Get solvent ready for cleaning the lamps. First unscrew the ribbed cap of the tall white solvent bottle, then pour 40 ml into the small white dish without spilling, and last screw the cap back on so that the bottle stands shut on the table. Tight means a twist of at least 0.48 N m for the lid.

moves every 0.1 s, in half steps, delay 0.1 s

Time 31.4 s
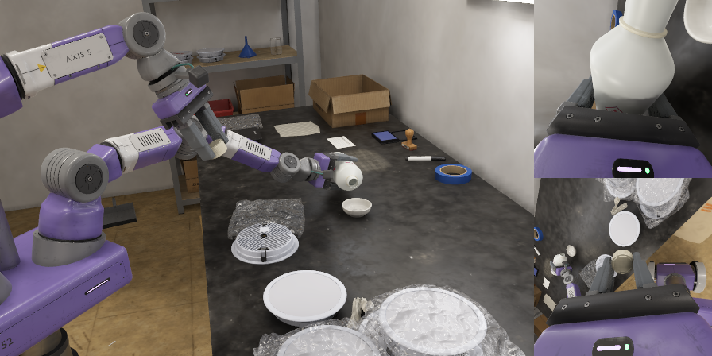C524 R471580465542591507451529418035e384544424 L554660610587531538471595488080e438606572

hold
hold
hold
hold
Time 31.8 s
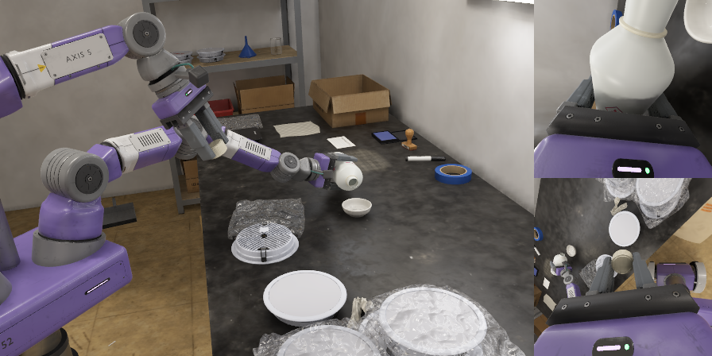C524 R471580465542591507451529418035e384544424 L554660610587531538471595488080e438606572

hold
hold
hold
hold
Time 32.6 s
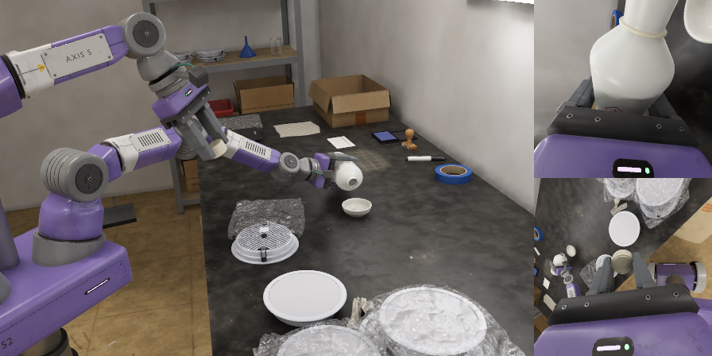C524 R471580465542591507451529418035e384544424 L554660610587531538471595488080e438606572

hold
hold
hold
hold
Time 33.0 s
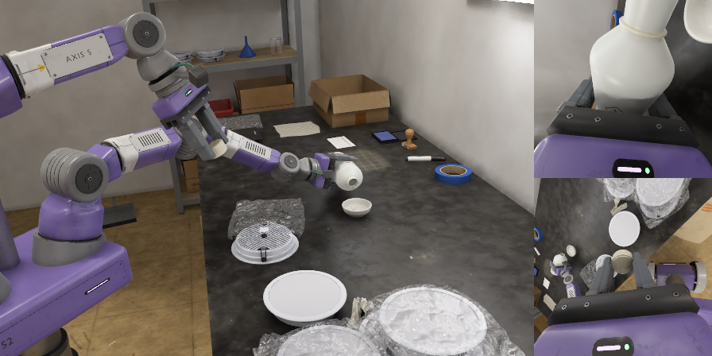C524 R471580465542591507451529418035e384544424 L554660610587531538471595488080e438606572

hold
hold
hold
hold
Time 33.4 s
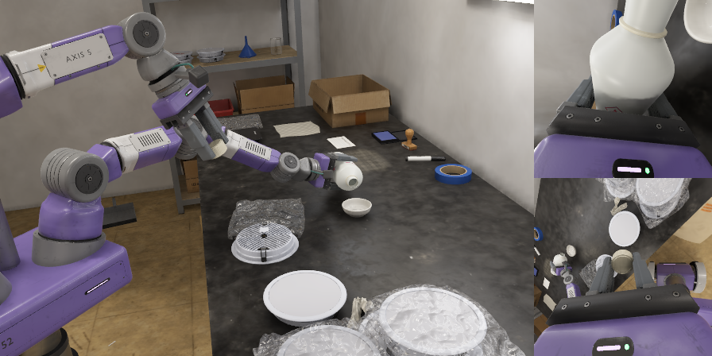C524 R471580465542591507451529418035e384544424 L554660610587531538471595488080e438606572

hold
hold
hold
L498498499502500501500
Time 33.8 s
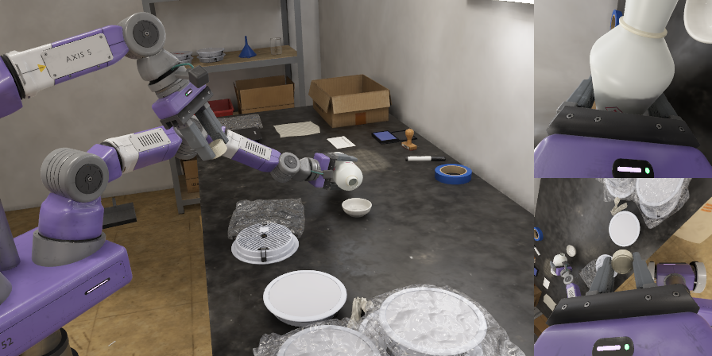C524 R471580465542591507451529418035e384544424 L554660610587531538471595488080e438606572

L501498498505502503500
L501498498506502502500
L503496499506502502500
L501496498505502503500
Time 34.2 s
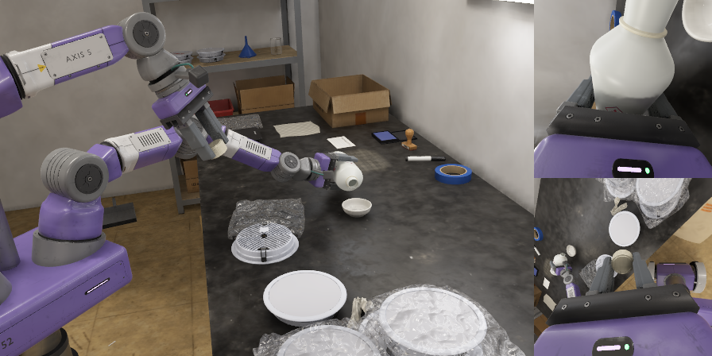C524 R471579465542591507451529418035e384544424 L554659610587531538470595491080e438606572

L501494498506502502500e498504503
L500496500506502502500e497508505
Re500500500 L502498501505502503500e499504502
hold
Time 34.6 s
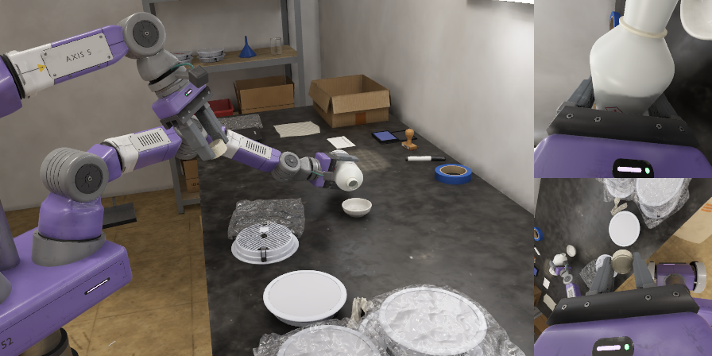C524 R471580465542591507451529418035e384544424 L554659610587531538468595496080e438607572

hold
hold
hold
hold
